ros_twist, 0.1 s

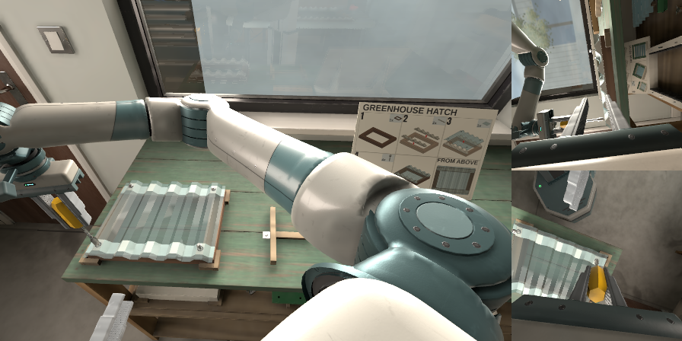R 637 15 165, 0 1 -100, 57 82 0, 28. L 440 30 68, 67 -74 1, 0 -1 -100, 40. Base. Head -45 44. Camera 112 -57 641, 51 -51 -70, -71 -71 0

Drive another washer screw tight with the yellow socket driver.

right_twist: {linear: {x: 0.005, y: 0.002, z: 0.034}, angular: {x: 0.02, y: 0.01, z: 0.50}}
right_gripper: {position: 0.000}
left_twist: {linear: {x: 0.000, y: 0.000, z: 0.000}, angular: {x: 0.00, y: 0.00, z: 0.00}}
left_gripper: {position: 0.040}
cmd_vel: {linear: {x: 0.000, y: 0.000}, angular: {z: 0.00}}
head: {pan: 0.00, tilt: 0.00}
